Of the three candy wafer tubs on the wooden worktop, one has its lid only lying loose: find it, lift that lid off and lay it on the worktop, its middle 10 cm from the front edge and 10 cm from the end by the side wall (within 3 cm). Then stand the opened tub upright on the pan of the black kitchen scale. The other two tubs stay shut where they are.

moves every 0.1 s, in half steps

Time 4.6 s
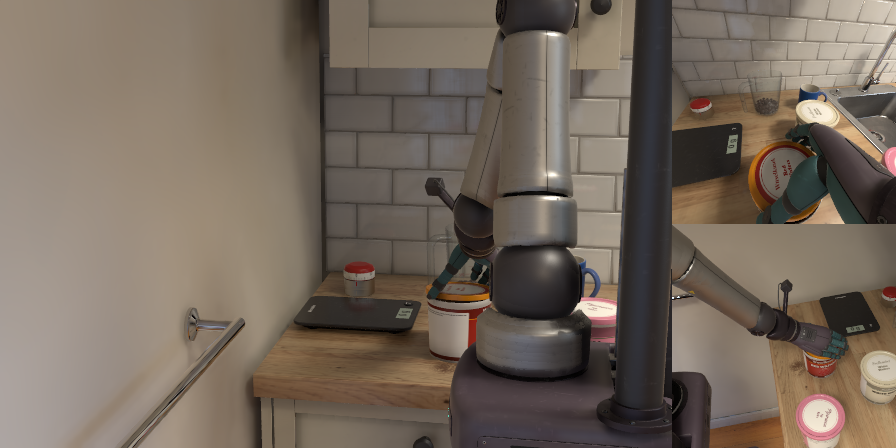C513 R548627695461584537568499573096t516484621i521609622m504612622r487610620l472603603e562510610

Rt498510503
Rt498510503i500498501m500498500
Rt497508502m500497501
R500496500m500496501r501496501
R498480500i500499500
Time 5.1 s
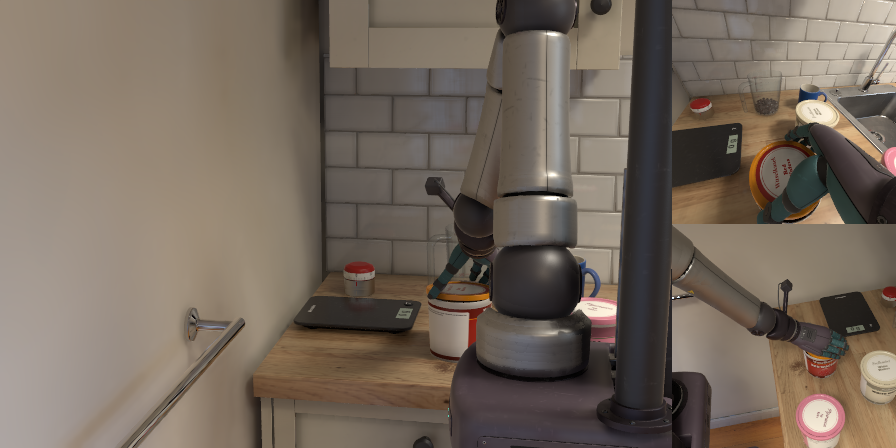C513 R548627695461584537568499573096t516486622i521606624m504613622r487611620l472603603e562510610

R494460499
R468444497502498500500
R436442494502494500500t498507502
R400460490504490501500l501500500
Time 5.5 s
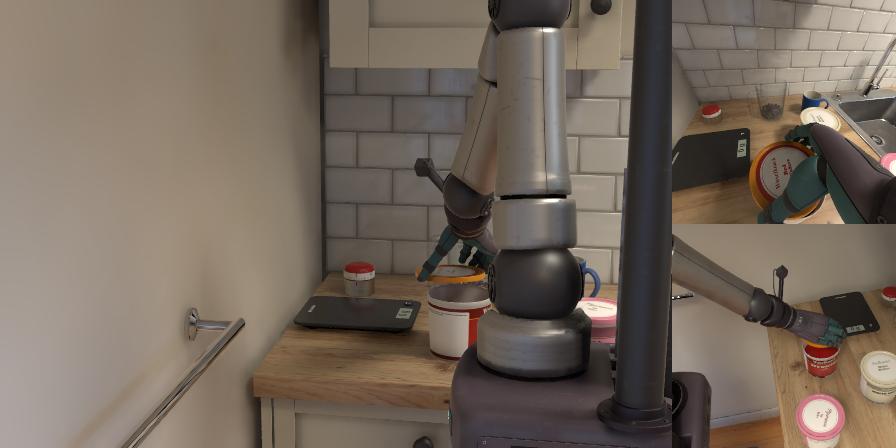C513 R543619695461584538567499574096t515486622i521605623m504613622r487611620l472603603e559507602

R378480488504488499500m501497501
R366494488504486499500
R362498488504486499500r500497501l499500500e473508526
R364502488506486501500t499507502
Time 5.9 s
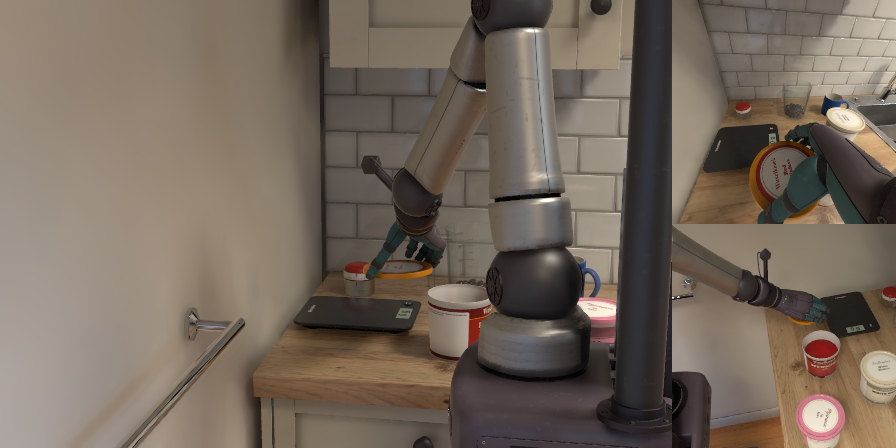C513 R518616693458583536561496579096t515485622i521605623m504613622r487611620l472603603e553507603

R366508488506486501500
R370522487506486501500
R378540488504486501500r501496501
R398566490504488501500
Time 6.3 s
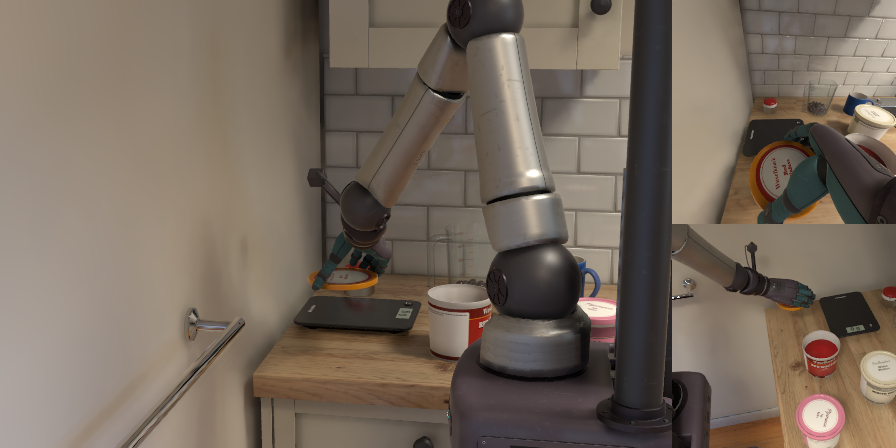C513 R496621691455582535554493584096t515485622i521605623m504613622r487611620l472602603e546511611

R424588494504490501500m500497500
R456606495r500497501e444566596
R482614497502496500500e452574596
R496608497502496500500e462574587
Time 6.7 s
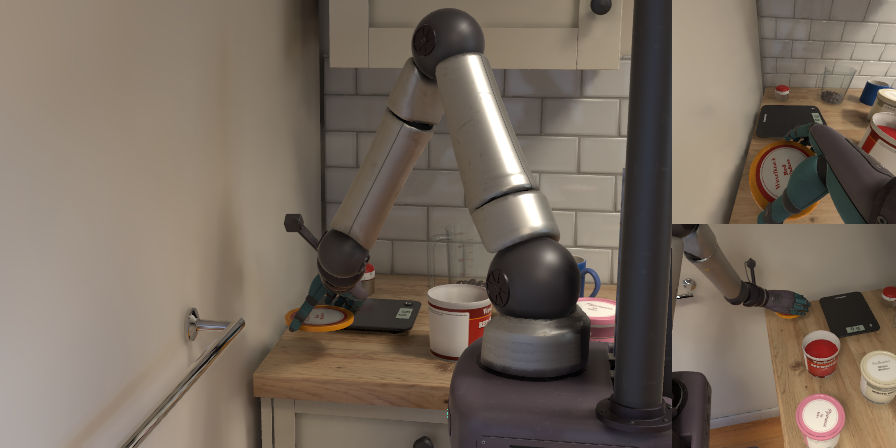C513 R488639691454582535551492586096t515485622i521605623m504613622r487611620l472602603e536522627

R500594498
R502568498r501496501l501501500
R502546498
R502524498
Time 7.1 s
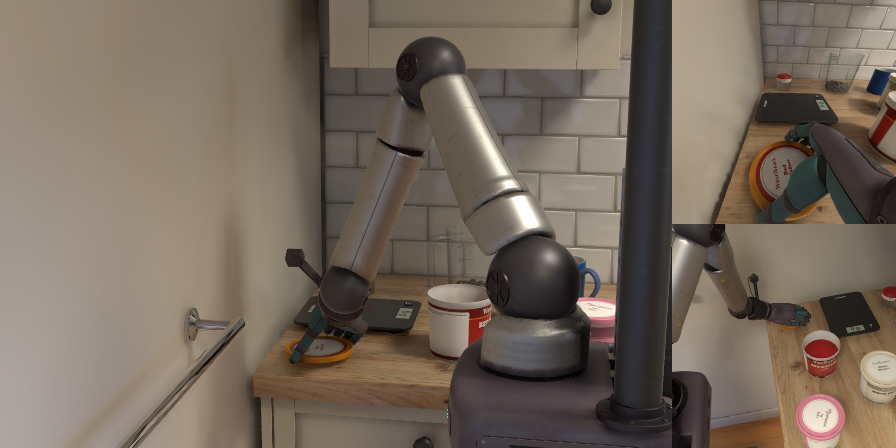C513 R488651691454581535550491586096t515485622i521605623m504613621r488611620l473603603e532532637

Rl499503499
hold
hold
Rm499497501l500499501
Rr500496501
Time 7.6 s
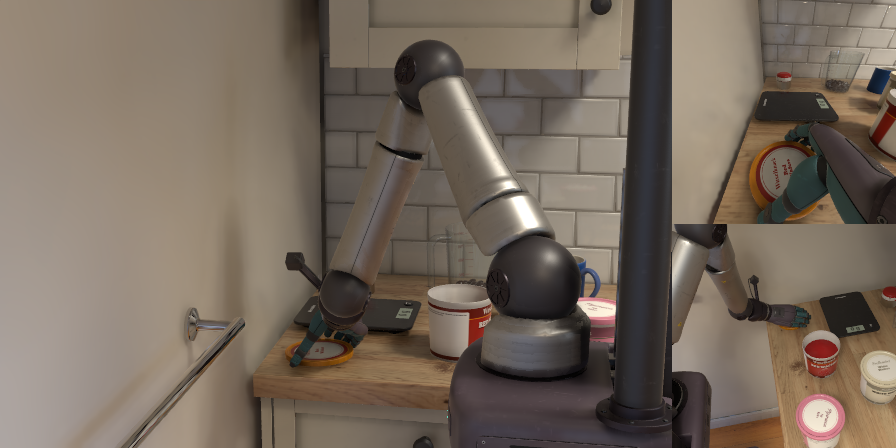C513 R488652691454581535550491586096t515485622i521605623m504613621r488611620l472604603e531533638

R503498496t500507502m500497501
R505498497l500501499
Rr500497501
Rt499506502l500502499
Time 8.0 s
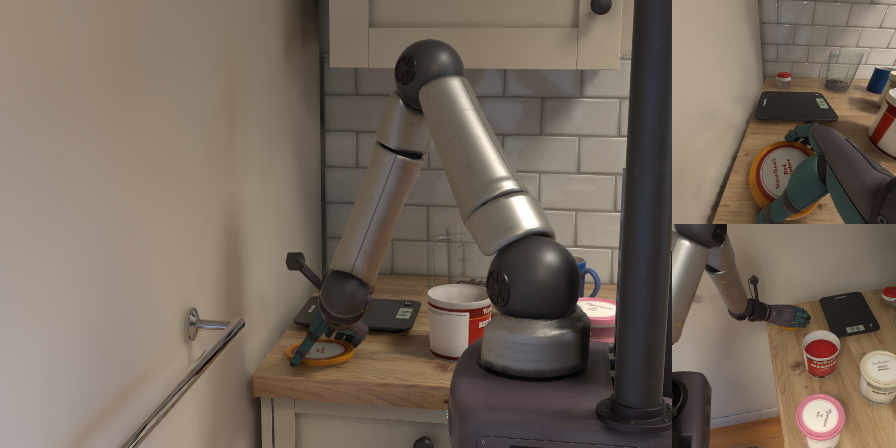C513 R488652690454581535550491586096t516486622i521605623m504613622r487611619l472604602e531533638

Rl500503498
hold
Rl500498501
Rt499505501m500498500r500498501
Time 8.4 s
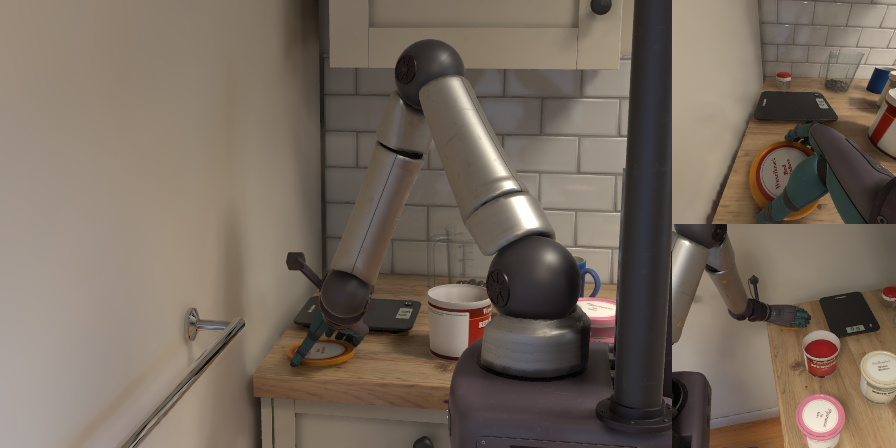C513 R488652690454581535550491586096t516485622i521605623m504613622r487611619l473603603e531532638

Rt500502500m500499500r500499500l500501499
Rt500499499i500501499m500501499r500501499l500503498
Rt500497498i500504498m500504498r500504498l500505497
Rt499495497i500506496m500506496r500505497l500506497
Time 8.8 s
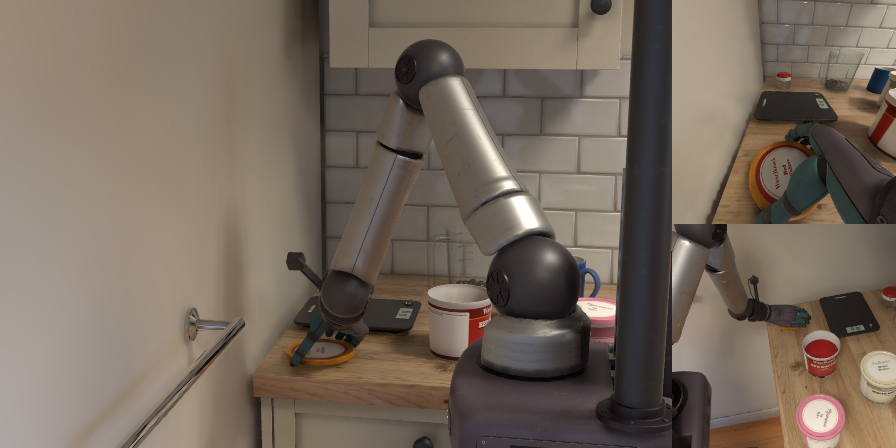C513 R488652690454581535550491586096t516484621i521607622m504614621r487613618l473604603e531532638

Rt499491494i500509495m500506496r500507495l499514489
Rt498493496i500508496m500502498l499511492
Rt498496497i500506497
R502496498t500499499
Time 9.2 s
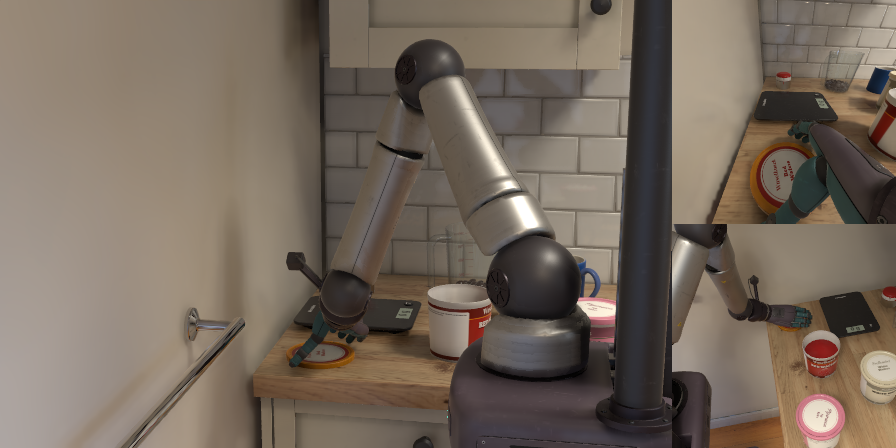C513 R488652690454581535550491586096t514475616i521616617m504619617r487619614l472616594e531532638

R502480498i500502499
R506460499500502500500
R518430499498506500500
R533410497496510499500
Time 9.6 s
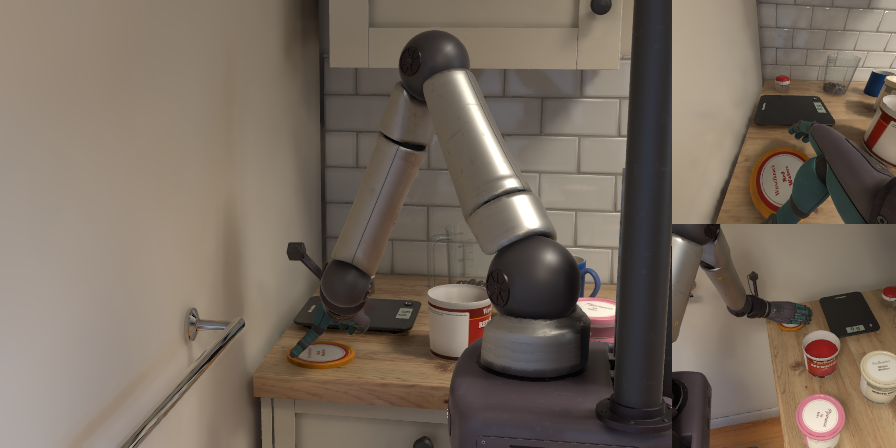C513 R489646690454582535551492586096t515475615i521618616m504619617r487619613l472616593e533528634

R549396496496514501500
R561394496496516501500
R576400496494520501500
R588410496494522501500
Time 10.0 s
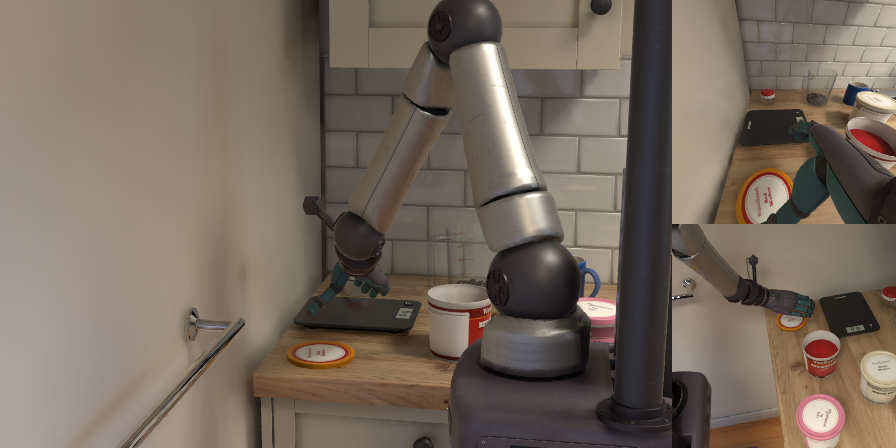C513 R497631690457582537557494582096t515475615i521618616m504619617r487619613l472616593e542515618

R600424494494522501500
R610438496494524501500
R618456495492524501500
R622470496492524501500
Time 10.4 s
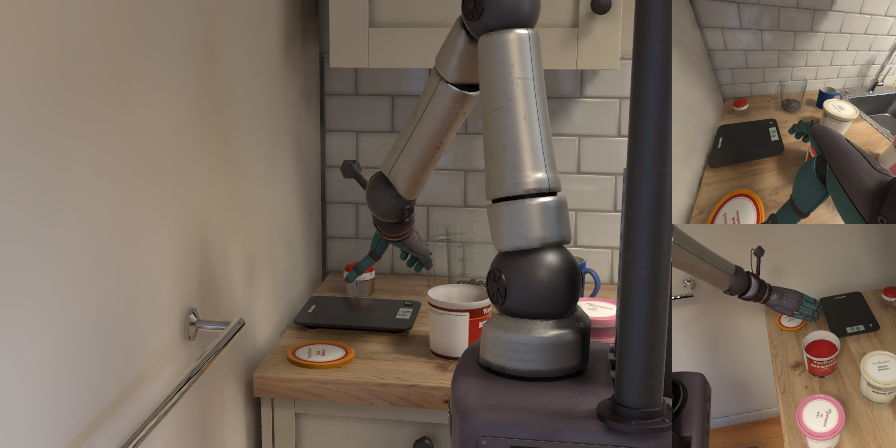C513 R515618689461583539568497573096t515475615i521618616m504619617r487619613l472616593e551508603

R625484494492524501500
R624492496494524501500
R620498495494522501500
R612502496494520501500
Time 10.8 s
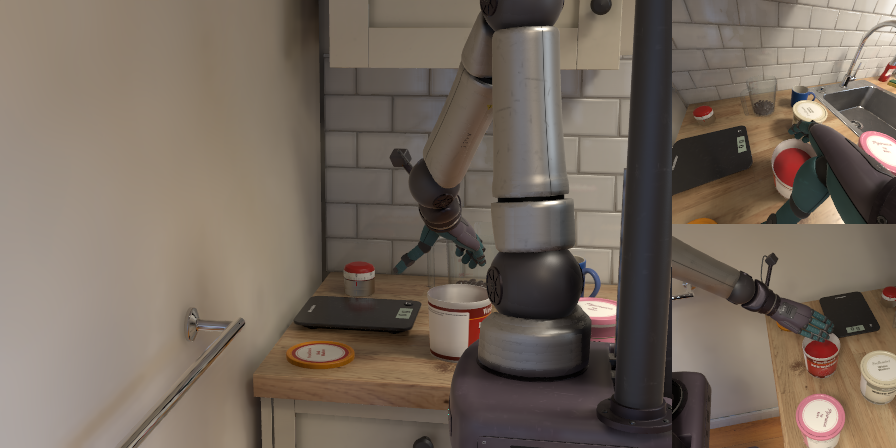C513 R539615689467585541579502561096t515475615i521618616m504619617r487619613l472616593e556506595

R592502497496516501500
R567502497496512499500
R537500498498508500500
hold
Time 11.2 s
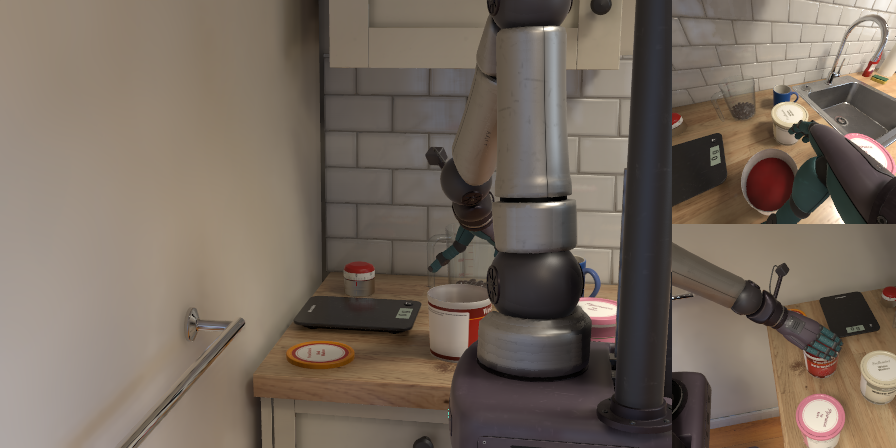C513 R552615688469586541584503555096t515475615i521618616m504619617r487619613l472616593e557505593

hold
hold
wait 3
R500500502
hold
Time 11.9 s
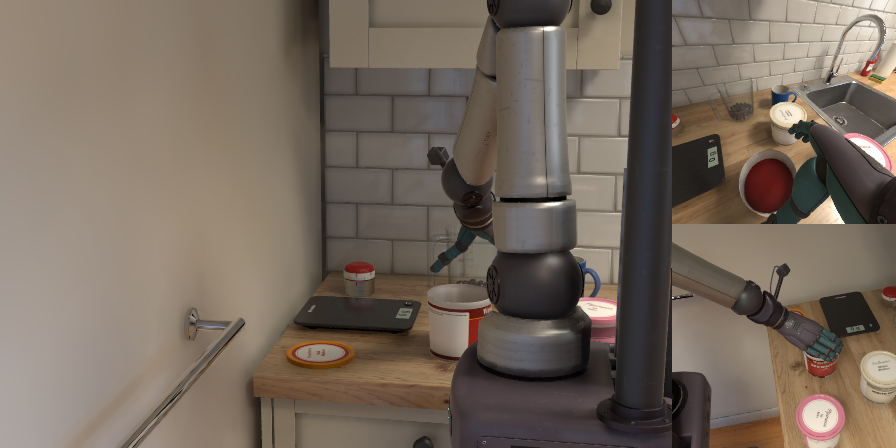C513 R553616688470586541584503554096t515475615i521618616m504619617r487619613l472616593e557505593

hold
hold
hold
R493512507e505504521
R487526516
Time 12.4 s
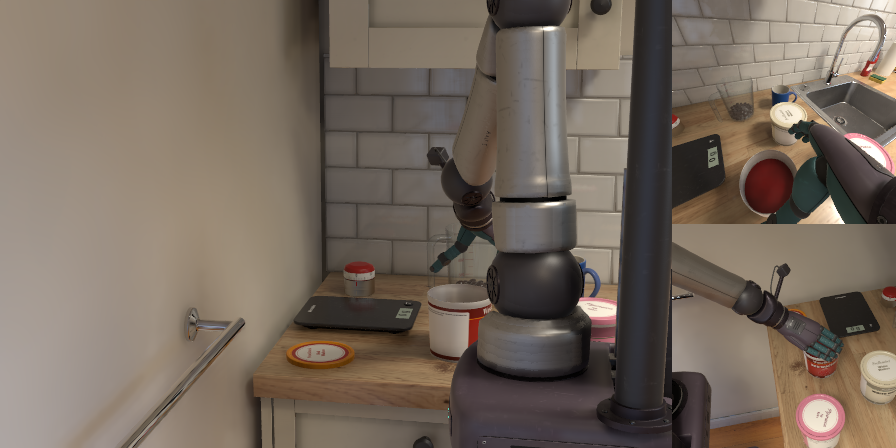C513 R552616688470586541584503554096t515475615i521618616m504619617r487619613l472616593e557505594

R484544524
R484556526
R487560518500498500500
R492558511
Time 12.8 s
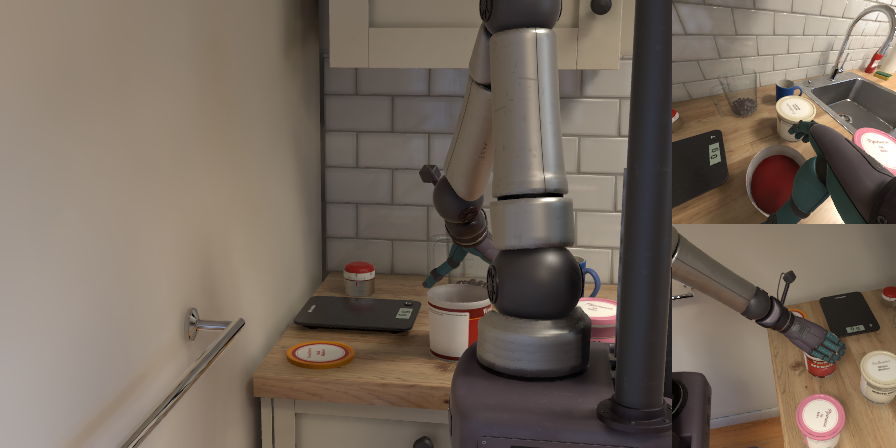C513 R550625693470586541584503554096t515475615i521618616m504619617r487619613l472616593e556508606

R497550504
R500540500
R500526498
hold
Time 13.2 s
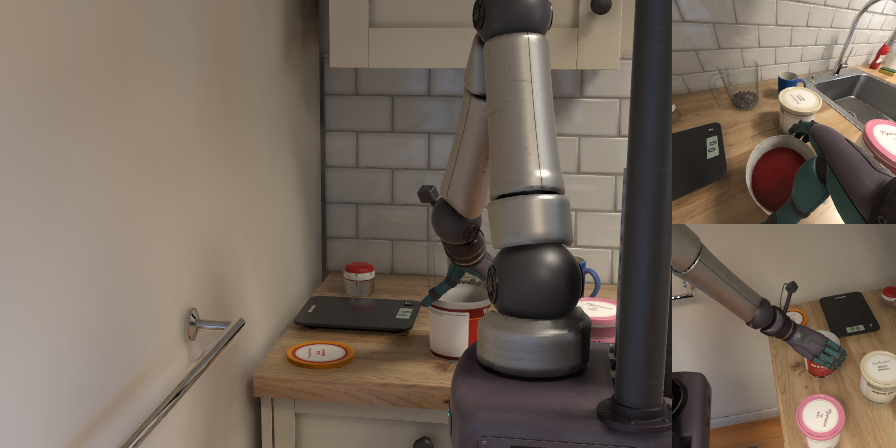C513 R549632693470586541584504555096t515475615i521618616m504619617r487619613l472616593e556511615

hold
hold
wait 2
Rt500508505i500489507m500489507r500489507l500489508
Rt500512507i500488507
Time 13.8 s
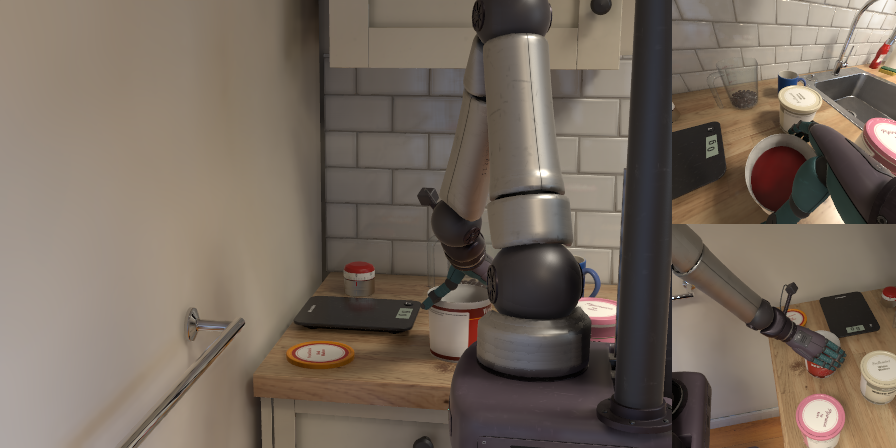C513 R549633693470586541584503555096t515475616i521618617m504618618r487619614l472616593e556512615

Ri500487507m500488506r500489506l500490508
Rt500503502i500499500m500488503r500489503l501490506
Rt500494495m500489501r500489501
Rt500497497i499496501m501500500r500495500l500497502
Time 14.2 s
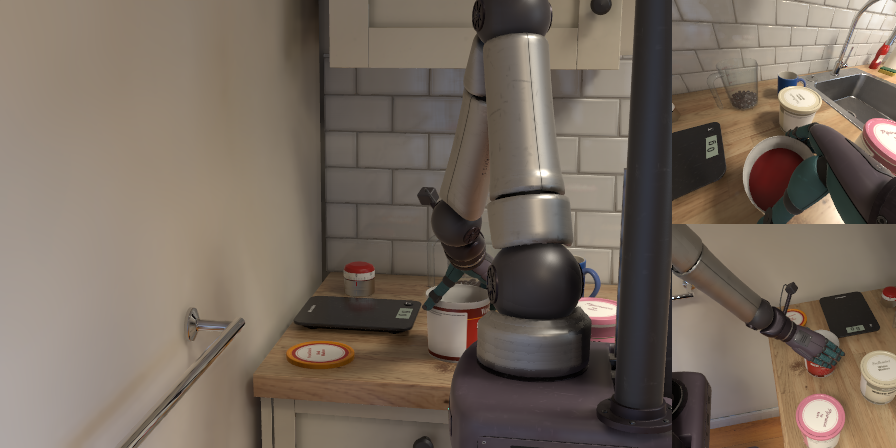C513 R549632693470586541584503555096t515478619i522611622m504601625r487601622l472599605e555512615

Rt500518506i499492503m500502500r500499500
Rt501530510i499492503m500499501
Rt501536510i499490503m500494501
Rt499531507i499488504
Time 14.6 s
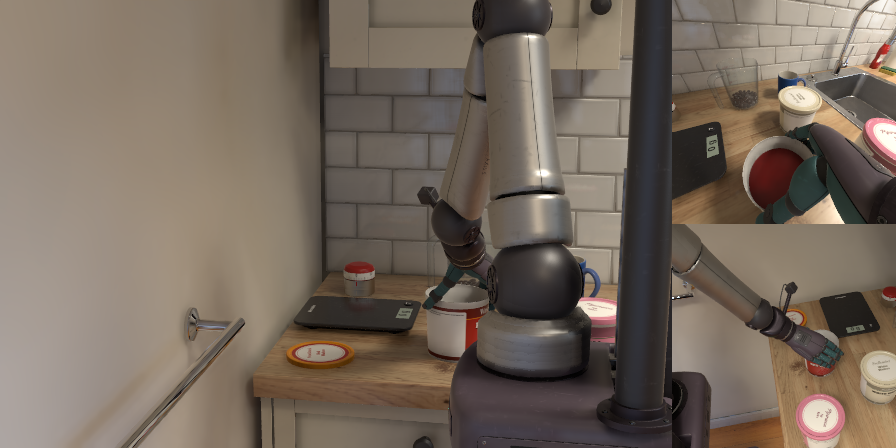C513 R549632693469586541584504555096t517483621i521609623m504602626r487600622l472600605e556511615

Rt497526505i499486504
Rt496522504i500485505m500493501
Rt496520503
hold
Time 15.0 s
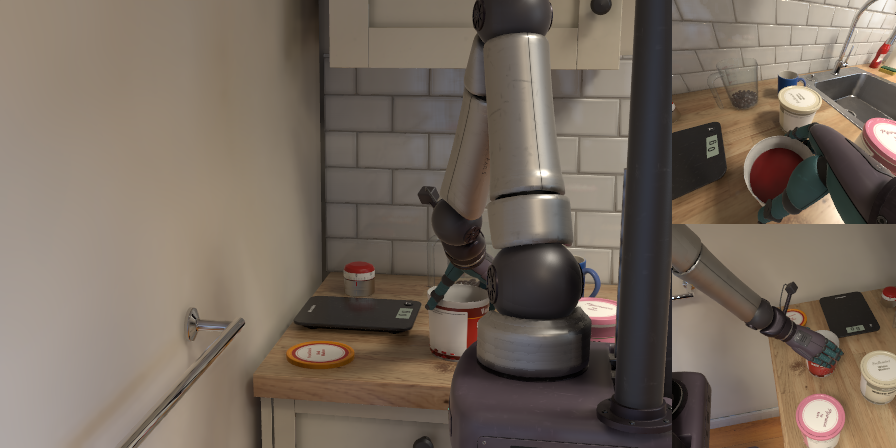C513 R549632693469586541584504555096t516489623i522607624m504601626r487600622l472600605e556511614

hold
R500482500
R498460502
R485436516m501493500
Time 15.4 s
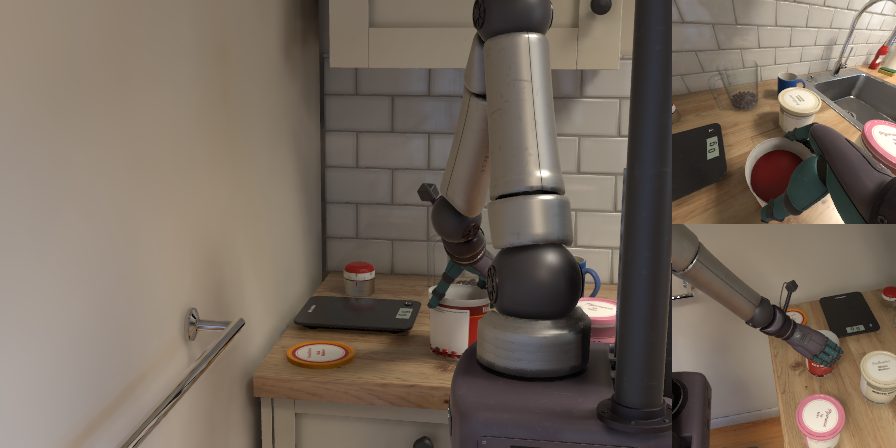C513 R549630693470586541584504555095t513492624i522604625m503601626r487600622l472600605e555510612

R468428533500498500500t501521504i498485503m501486499r500495500l501496502
R442442557500496500500
R423466577500494500500
R410488591500492500500t502524504i499489502m501489500
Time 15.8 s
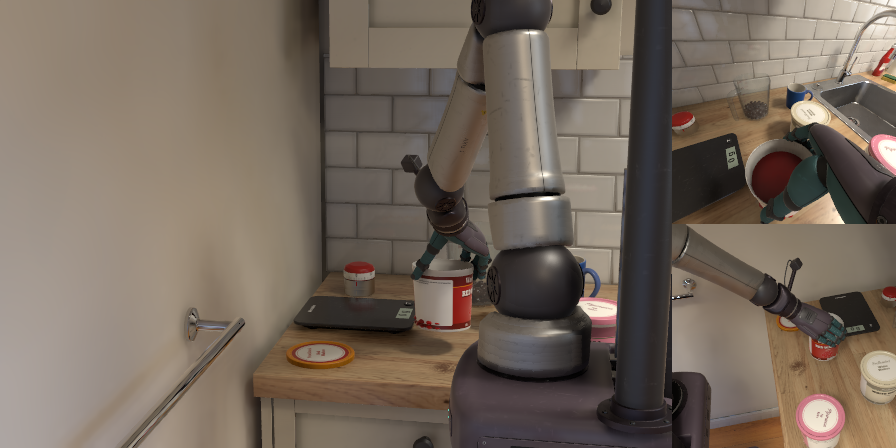C513 R541620702469586540583503556095t513490624i522601626m503599626r487597621l473596607e554509609

R405496596500492500500
R405498596500492500500e479538580
R406498594502492500500e479544578
R406498594502492500500t500523504i498490502r500497501
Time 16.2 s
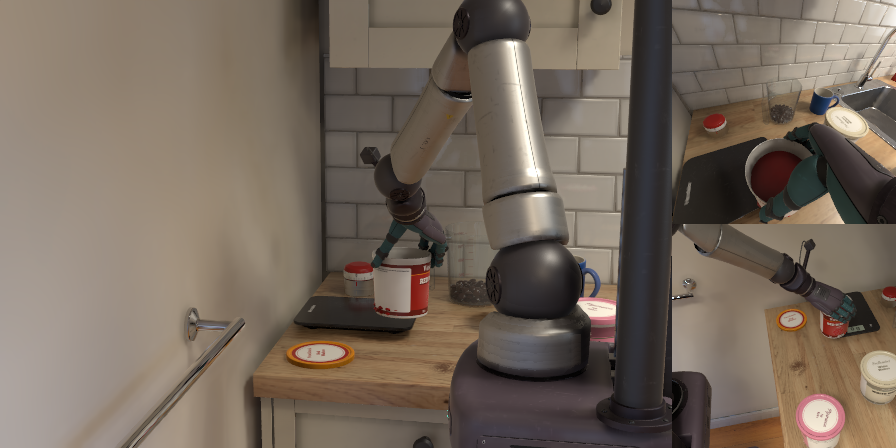C513 R526620717468586539580503560094t514491624i522601625m503599626r487597621l473596607e550516622

R406498594502492500500
R408500592500492502500
R415508586500494502500
R437524563502496500500t500522503m502488500r500499500
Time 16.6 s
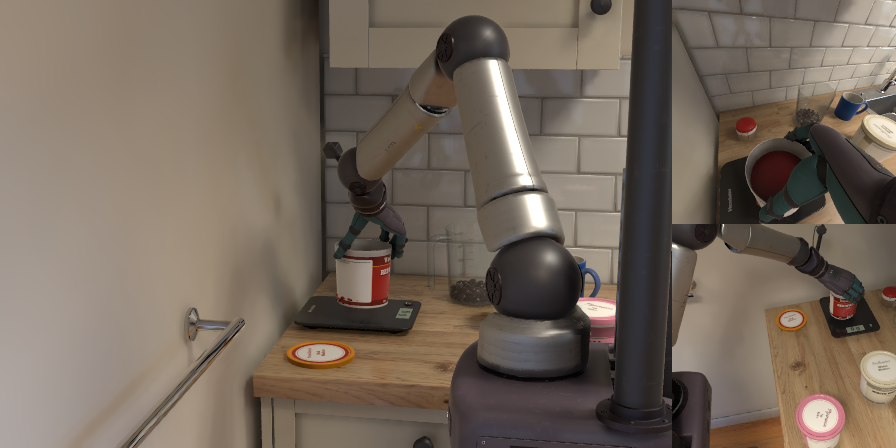C513 R508620735465586537577504564095t515491624i521602625m503600626r487597622l473596607e545526636

R462536536502496500500
R483538516502498500500
R495528503
R500516498t499520503r500497500
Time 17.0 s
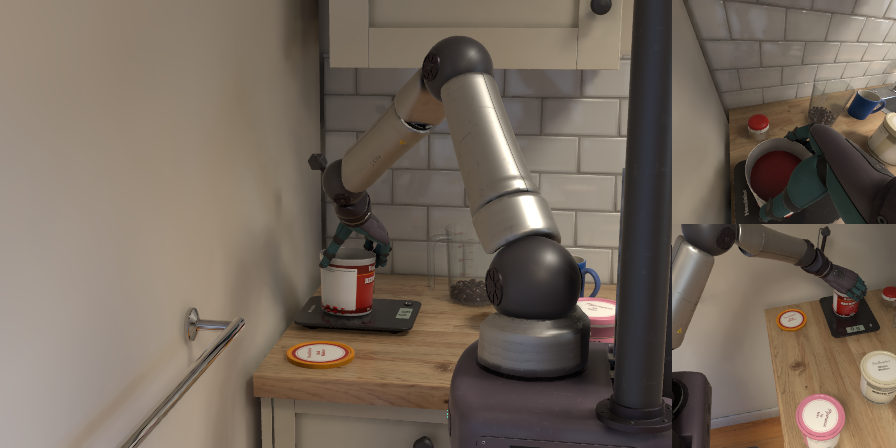C513 R503626740465586537576503565093t515492624i521602625m503599626r487597622l473596607e541532641

R503508496
hold
hold
hold
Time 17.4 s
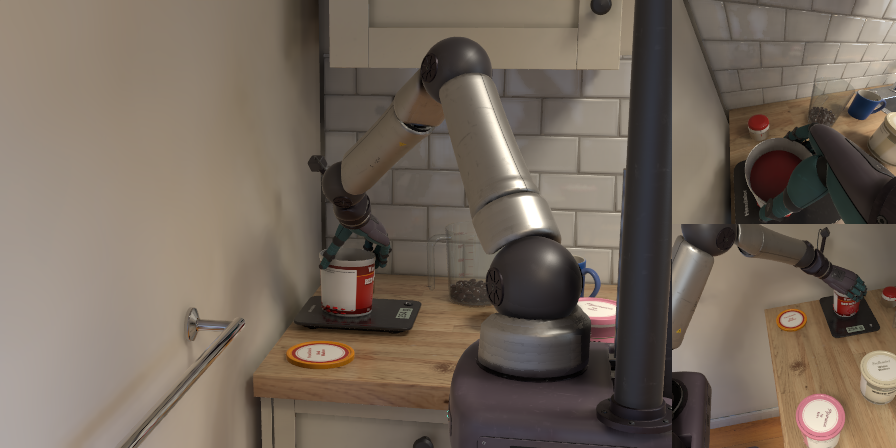C513 R503627740465586538576503565094t515492624i522601625m504599626r487596622l473596607e541532641

hold
R502498498500500500500
hold
hold
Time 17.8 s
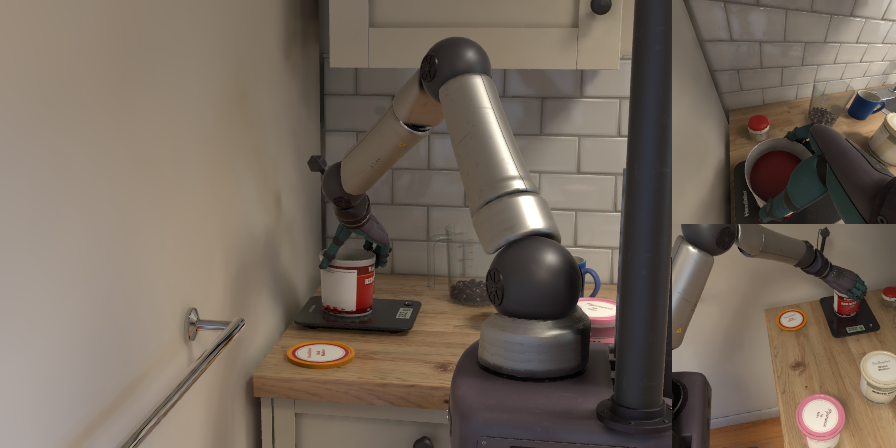C513 R503627741465586538576502565094t515492624i522601625m504599626r487596622l473596607e541532641

Rt499520503i499491502r501497501
R502498498500500500500
hold
hold
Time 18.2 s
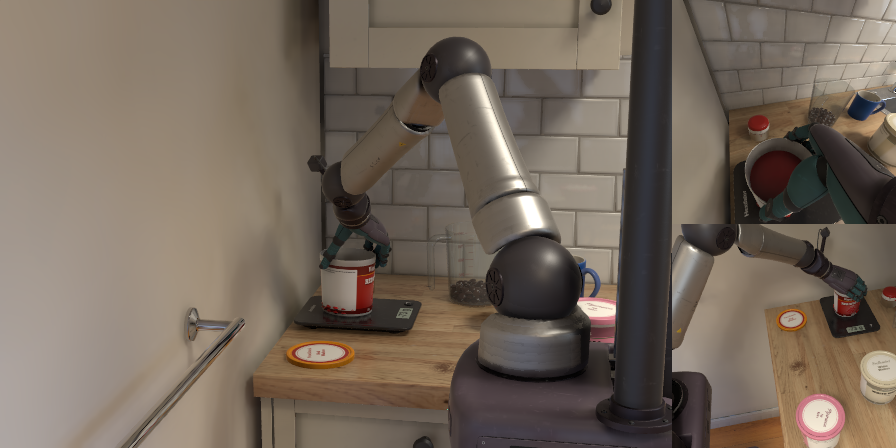C513 R503627741466586538576502565094t515492624i522601625m504599626r487596622l473596607e541532641

Rt499519504i498492502m501488501r500498500
hold
hold
hold
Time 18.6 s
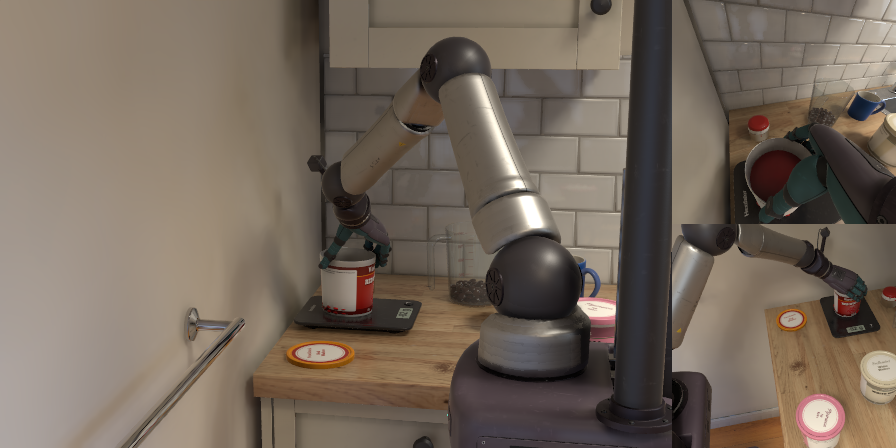C513 R503627741466586538576502565096t515490623i522602625m504600626r487596622l473596607e541532641

hold
Rt499518504i499492502m501489500r500498500
Rt499508502i499497501m500495500r500499500
Rt500499500i500501500m500501500r500501500
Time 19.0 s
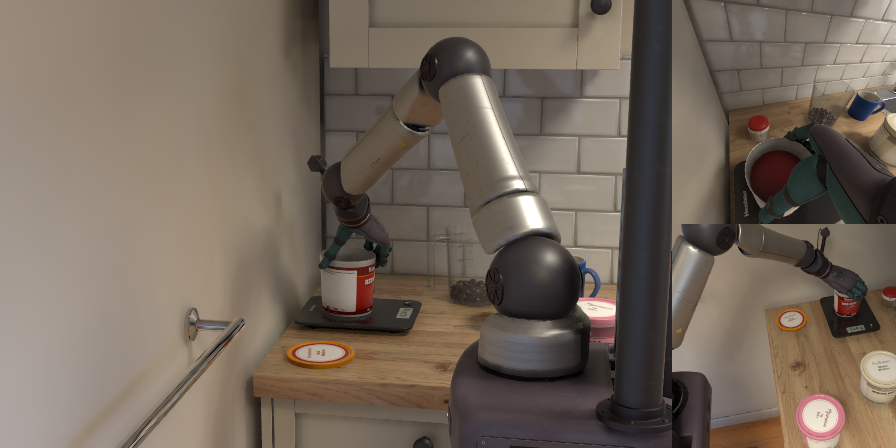C513 R503627741466586538576502565096t515489623i522603625m504600626r487597622l473596607e541532641

Rt500498499i500502499m500503500r500503500l500502499
Rt500496499i500503499m500504500r500504500l500504498
Rt500491494i499511494m500513494r500516495l499517490
Rt501483489i499521485m500520489r500524489l499521485
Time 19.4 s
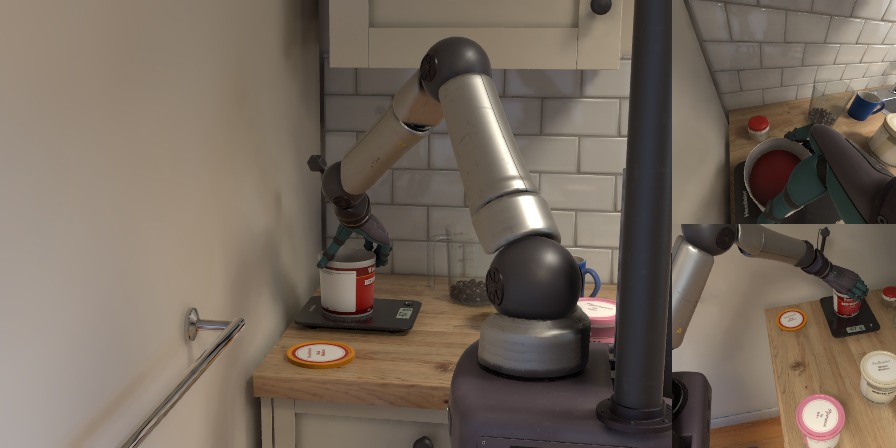C513 R503626741466586538576502565096t514484621i522606624m503604626r487601622l473598606e541532641

Rt503483488
Rt503491494i500509491m501510493r500511493
Rt499498499i500502499
Rt496501501i500499502l499504497
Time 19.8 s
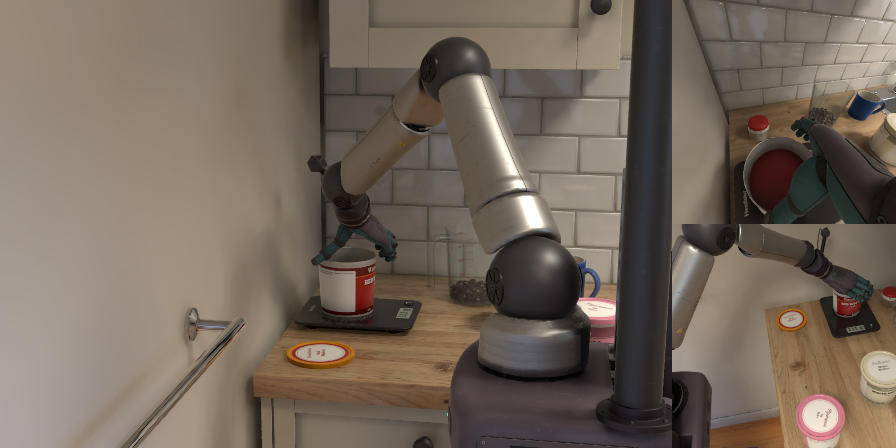C513 R503627741466586538576502565096t517468611i521625611m504623614r487624611l472615594e541532641

Rt498502501
Rl499504496
R503486496500500502500r501500500l499503497
R501472496498500502500
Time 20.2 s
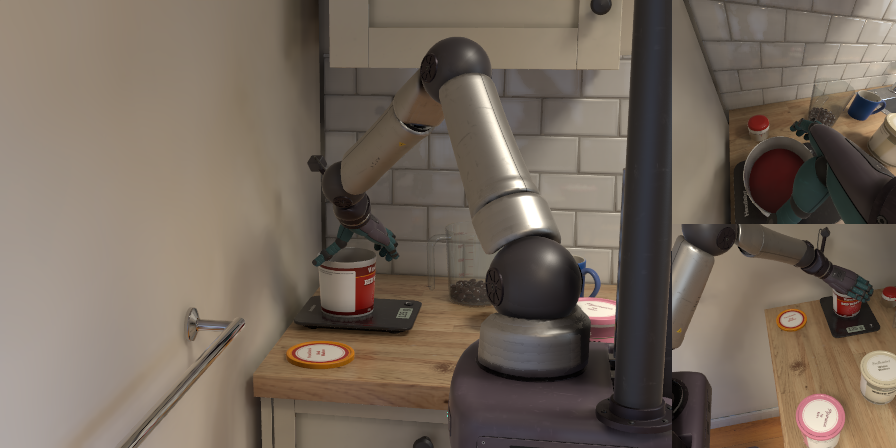C513 R503627741466586538576502565096t515470612i521624613m504624614r487624610l471619590e541532641

R504446490
R507424483500500502500
R517416458502500502500
R528424428503500505500
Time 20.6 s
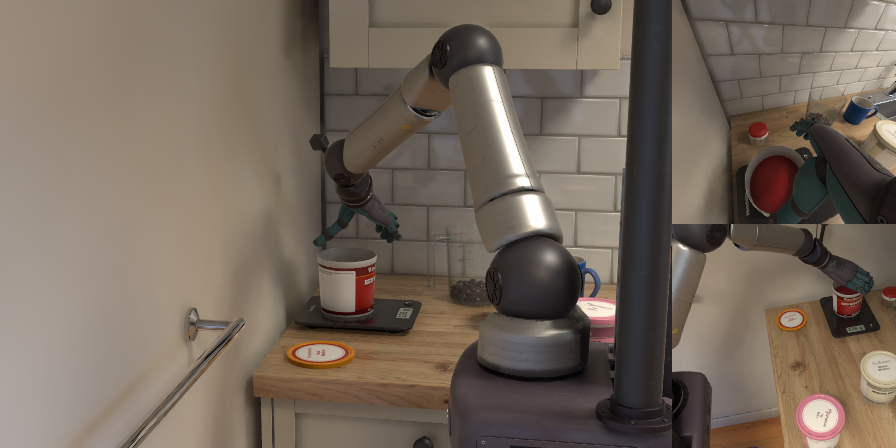C513 R503617739465586537576503565096t515470612i521624613m504624614r488624610l471620589e545526636

R536440403505500505500
R540454393507500505500
R536468403505500505500
R529478424503500505500
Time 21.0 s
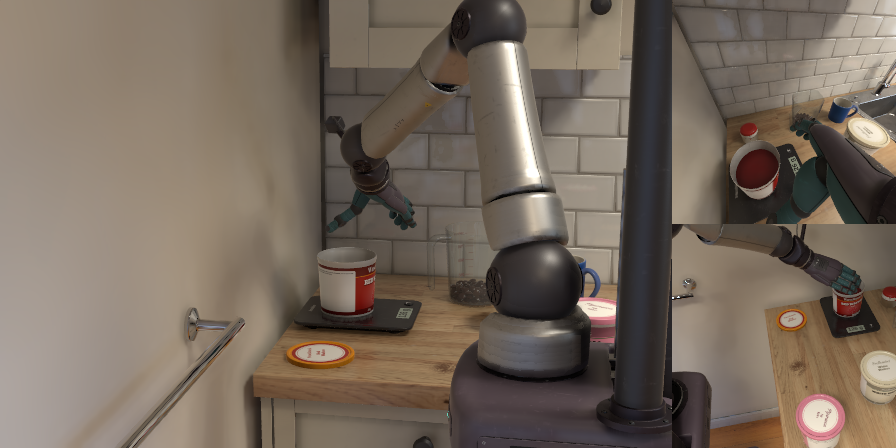C513 R509607724462583540576503565096t515470612i521624613m504624614r488624610l471620589e550514620

R518486452502500502500
hold
R503498492
hold
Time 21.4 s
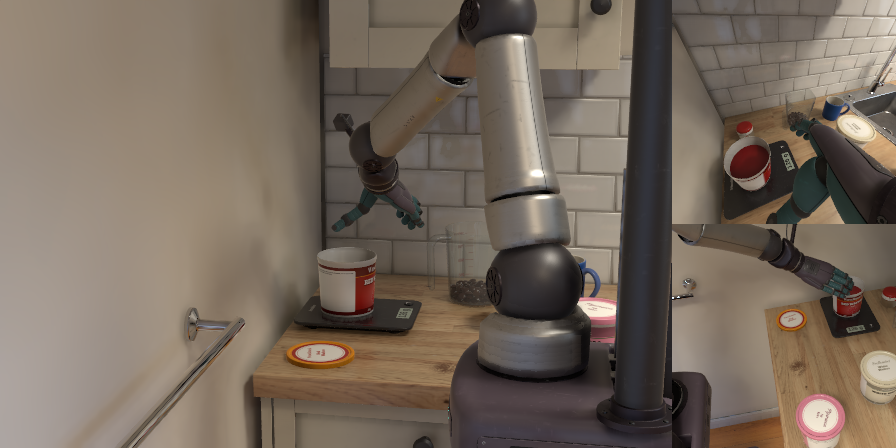C513 R512605716461582541576503565096t515470612i521624613m504624614r488624610l471620589e551512614

hold
hold
hold
R502498498
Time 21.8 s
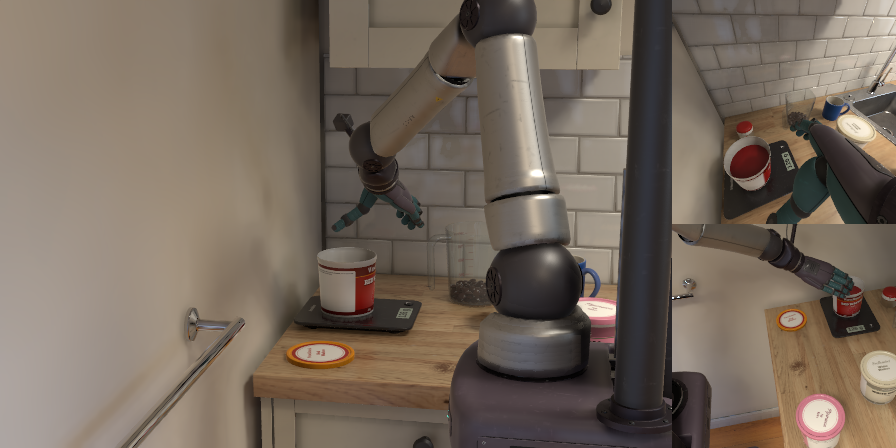C513 R512605716461582541576503565096t515470612i521624613m504624614r488624610l471620589e551512614

hold
hold
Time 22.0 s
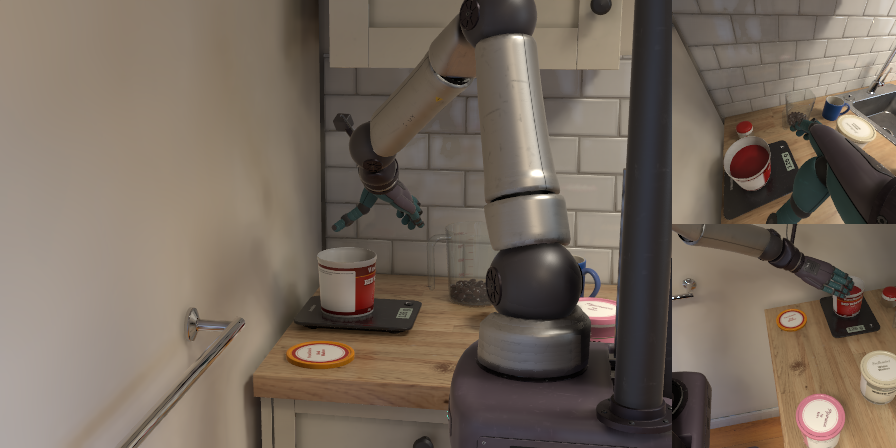C513 R512605716461582541576503565096t515470612i521624613m504624614r488624610l471620589e551512614

hold
hold
R500498498
hold
hold
hold
hold
R502498498
done
